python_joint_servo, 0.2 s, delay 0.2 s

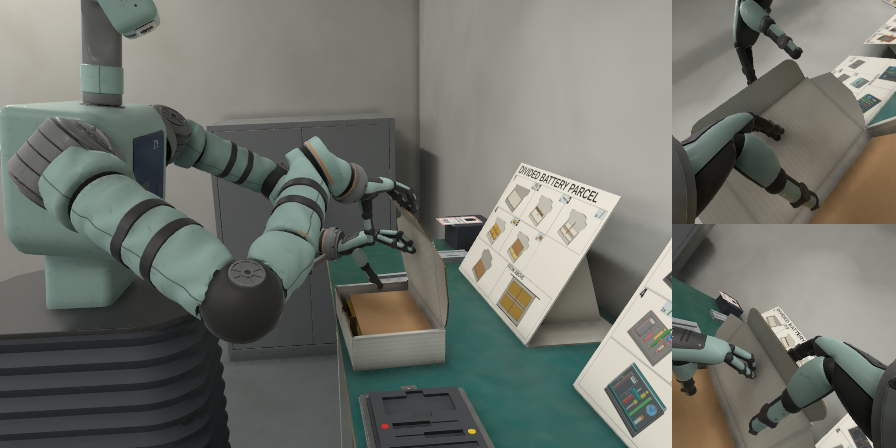R joints 55 42 -41 122 51 -78 66, 512 -33 228, 36 23 -91, 76 49 43, 81, tips 13 -10 103, 17 90 104, 3 90 105. L joints 58 44 -80 113 -17 -73 123, 527 27 127, 72 -28 -63, -59 24 -77, 81, tips 13 10 103, 18 -88 105, 6 -84 105. Torso joints 237. Base. Camera 373 -940 463, 5 97 -25, 100 -6 -4
right.servo_j([0.962, 0.736, -0.717, 2.137, 0.895, -1.366, 1.150])
right.gripper.move(0.081)
right.move_thumb(0.013, -0.010, 0.103)
right.move_index(0.017, 0.090, 0.104)
right.move_middle(0.003, 0.090, 0.105)
left.servo_j([1.018, 0.760, -1.403, 1.966, -0.293, -1.282, 2.144])
left.gripper.move(0.081)
left.move_thumb(0.013, 0.010, 0.103)
left.move_index(0.018, -0.088, 0.105)
left.move_middle(0.006, -0.084, 0.105)
torso.move(0.237)
base.move(0.000, 0.000, 0.000)

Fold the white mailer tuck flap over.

right.servo_j([0.890, 0.740, -0.735, 2.215, 0.833, -1.384, 1.182])
right.gripper.move(0.075)
right.move_index(0.019, 0.086, 0.106)
left.servo_j([1.024, 0.758, -1.401, 1.953, -0.279, -1.273, 2.142])
left.move_index(0.018, -0.090, 0.104)
left.move_middle(0.002, -0.094, 0.104)
